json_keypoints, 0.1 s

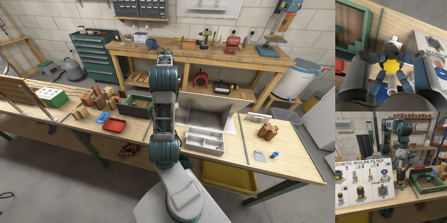R 564 -245 180, 0 0 -100, -97 -25 0, 50, tips 0 -34 158, 35 0 157, 0 35 158, -34 0 157. Base. Camera 7 117 713, 59 -40 -71, -56 -83 0
{"arm": {"points": [564.1, -245.0, 300.3, 598.0, -235.8, 180.4, 530.4, -253.2, 180.3], "thumb": [0.0, -34.1, 157.7], "index": [34.8, 0.0, 157.2], "middle": [0.0, 34.7, 157.6], "ring": [-34.3, 0.0, 157.3]}, "base": [0.0, 0.0, 0.000]}

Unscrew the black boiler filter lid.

{"arm": {"points": [564.1, -245.1, 300.2, 593.5, -237.0, 180.3, 534.8, -252.2, 180.2], "thumb": [0.0, -28.3, 157.7], "index": [30.9, 0.0, 157.2], "middle": [0.0, 29.8, 157.6], "ring": [-29.8, 0.0, 157.3]}}
